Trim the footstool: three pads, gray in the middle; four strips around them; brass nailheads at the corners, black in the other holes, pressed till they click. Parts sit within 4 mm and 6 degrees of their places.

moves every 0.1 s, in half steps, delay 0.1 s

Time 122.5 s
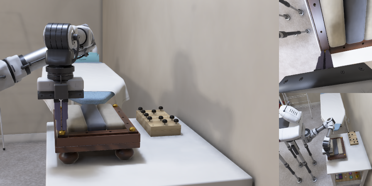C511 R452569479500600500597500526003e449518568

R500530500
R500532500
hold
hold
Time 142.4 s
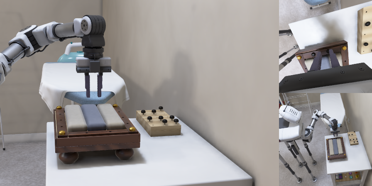C511 R466564556500600500597500525026e398521609

R596524547
R595528549
R593530548
R593530548
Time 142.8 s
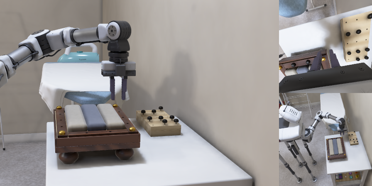C511 R486569566499600500597500525026e410525607

R594530546
R592530546
R584528543
R565524533
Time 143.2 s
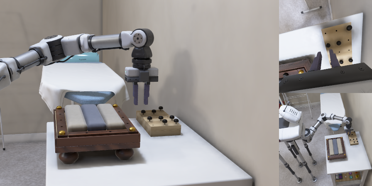C511 R506575576500600500597500525026e423529601

R542518521
R519510508
R506504503
hold
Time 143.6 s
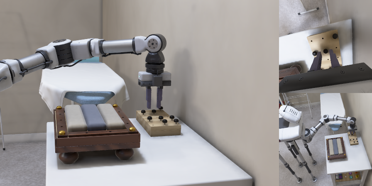C511 R513578580500600500597500525026e426531599

R500500500500500500500
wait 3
R502508500
R502516500
R500516500
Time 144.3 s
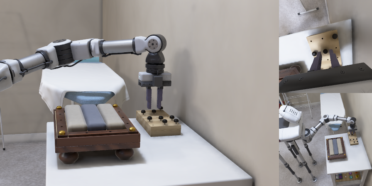C511 R513579580500600500597500525026e427532599

R500510500
R500506502
hold
hold
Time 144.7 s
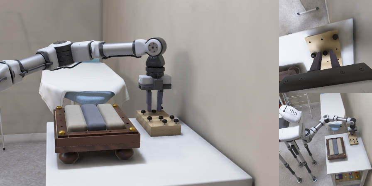C511 R513581580500600500597500525026e426533599

R500500500500500500474
hold
hold
hold
hold
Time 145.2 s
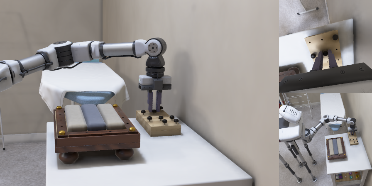C511 R513581580500600500597500525016e426533599

hold
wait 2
R498480500
R498460498
R497452492
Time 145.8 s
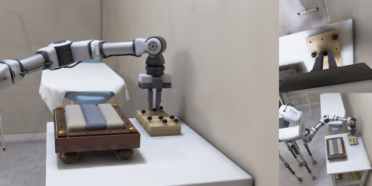C511 R513577580500600500597500525016e426531599

R494456479
R488462462
R482464446
R474468427
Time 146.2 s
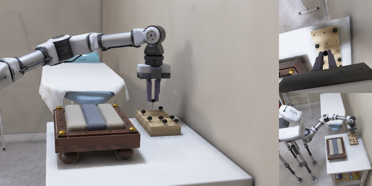C511 R511569572500600501597500525016e426526598

R467472410
R465474400
R465476398
R465478398
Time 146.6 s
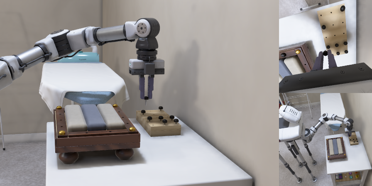C511 R504563552500600501597499525016e427521595

R463482395
R463482395
R463484397
R465486398
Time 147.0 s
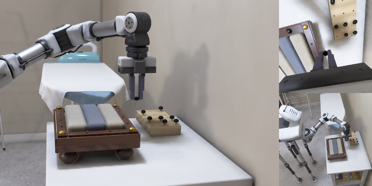C511 R496559530500600501597499525016e431516589

R465488396
R463492395
R463494397e539496454
R465500400e545512453
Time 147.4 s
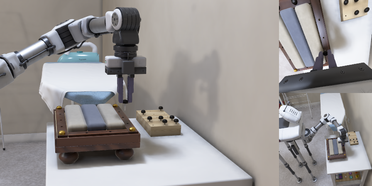C511 R488557508500600501597499525016e438513580

R468504404e544510448
R473510419e533500453
R477514435e522496462
R484520458
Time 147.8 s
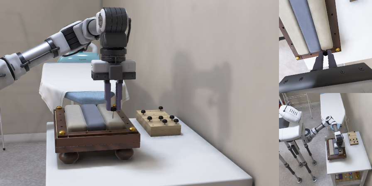C511 R483559490500600501597499525016e446514570

R491522475
R495516487
hold
R500500500500500502500
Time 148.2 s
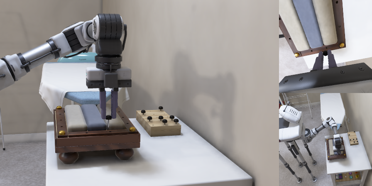C511 R481562486500600501597499525016e447515568

hold
hold
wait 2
R508504505
R513506509
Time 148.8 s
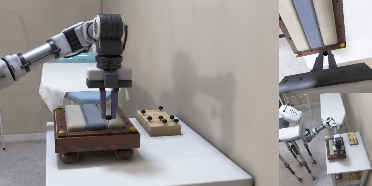C511 R481562486500600501597500525016e447515568

R511504509
R504502504
R498504500
R498508498
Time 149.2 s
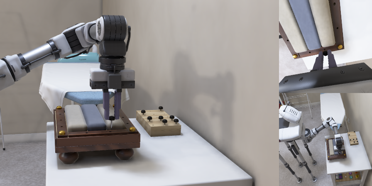C511 R483563488500600501597500525016e447516569

R498514498
R496520498
R496522498
R498522498
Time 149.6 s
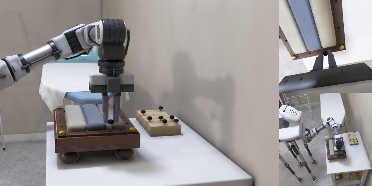C511 R482567487499600501597500525016e448517569

R498522500
R498520500
hold
hold
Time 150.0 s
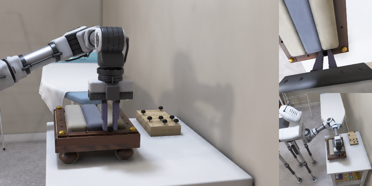C511 R482571487499600501597500525016e448519570

hold
R502518500
R502532500
R502532500
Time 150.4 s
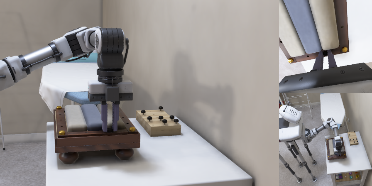C511 R482571487500600500597500525016e448519570

R502526502
R502512502
R502498502500500500510
R502494502
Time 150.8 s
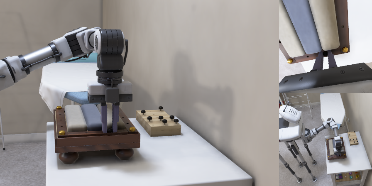C511 R482572487500600500597500525016e448519570

hold
hold
hold
hold
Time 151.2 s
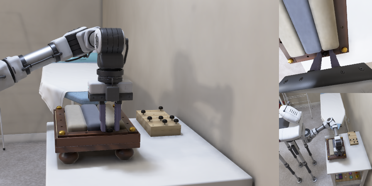C511 R482571487500600500597500525026e448519570

R502474502
R505450507
R518450524
R533466544
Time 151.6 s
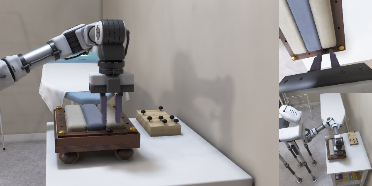C511 R484563490500600500597500525026e446516570

R551482564
R562496577
R567508584
R567516586
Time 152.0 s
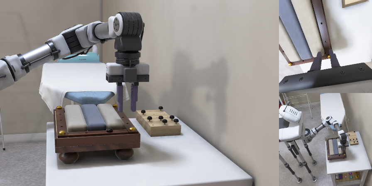C511 R496561505500600500597500525026e444518576

R567522586
R567528586
R569532586
R567532586
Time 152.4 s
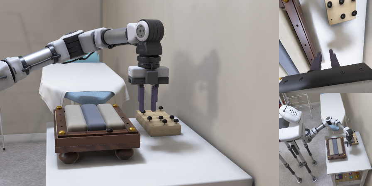C511 R510567524499600500597501525026e443524580

R567532584
R567534584502500498500
R566532582
R560530575
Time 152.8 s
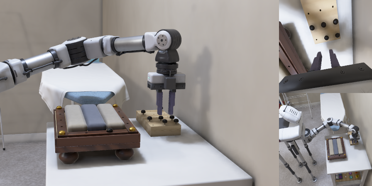C511 R524574542500600500597500525026e445529580

R544524557
R528518535
R514510516
hold
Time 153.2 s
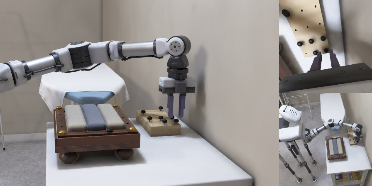C511 R531578551500600501597500525026e447532578

hold
hold
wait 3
R502508500
R502518500
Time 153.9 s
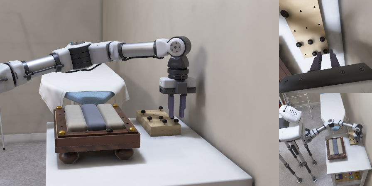C511 R531578551500600501597500525026e447532578

R500518500
R500512500
hold
hold
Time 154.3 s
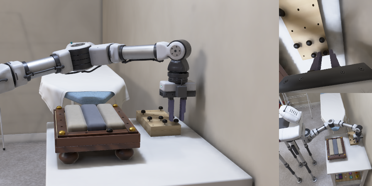C511 R531581551500600501597500525026e447533579

R500500502500498500474
hold
R500500500
hold
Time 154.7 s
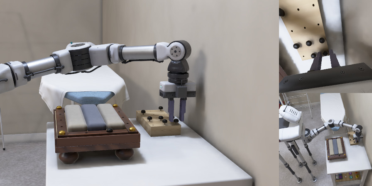C511 R531581551500600501597500526026e447533579

hold
hold
hold
hold
R500478500
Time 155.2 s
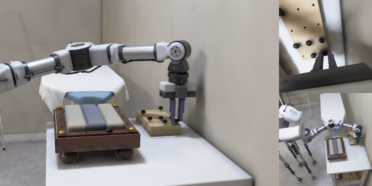C511 R532581551500600501597500526016e447533579

R498456498
R491448491
R478454480
R460458459
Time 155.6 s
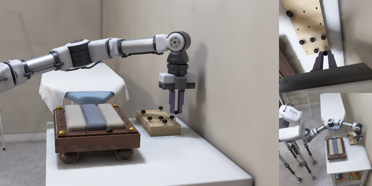C511 R529572549500600501597499526015e446528578

R442462439
R432466426
R426470424
R422474421
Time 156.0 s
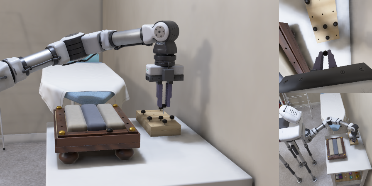C511 R516564534501600501597499526015e442523581

R422476421
R422480419498502502500
R422482419
R422484419
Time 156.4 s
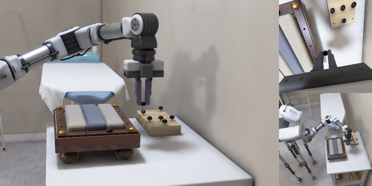C511 R499560517501600501597499525015e439518582

R424486419
R424490419
R422494419
R422498419e515486469
